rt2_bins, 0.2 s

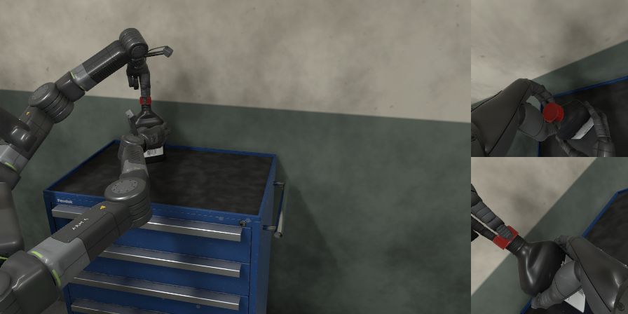R 584 392 1090, 10 99 -13, 99 -10 1, 96, tips 15 -10 123, 21 112 120, 4 112 122, -13 111 119, -28 103 103. L 587 398 1200, 0 0 -100, -41 -91 0, 32, tips 15 -23 124, 23 -70 126, 6 -70 125, -10 -43 56, -22 -42 51. Camera 125 -847 1540, 52 76 -40, 83 -56 2

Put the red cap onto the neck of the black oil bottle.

0 128 128 128 128 128 128 10 128 128 128 128 128 128 128 128 128 128 128 128 128 128 128 128 128 126 128 128 128 210 128 128 128 128 128 128 128 128 128 128 128 128 128 128 128
